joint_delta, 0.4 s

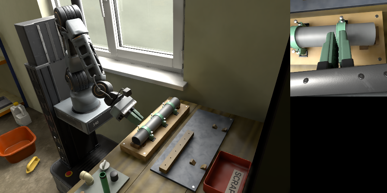R joints 17 5 139 -54 -26 -144, 491 -61 91, 81 13 -57, 15 -99 0, 6. Torso joints 344. Base. Camera 961 -568 612, -55 66 -51, 79 61 -7

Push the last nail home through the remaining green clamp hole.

R499539506567472425495 B500500500
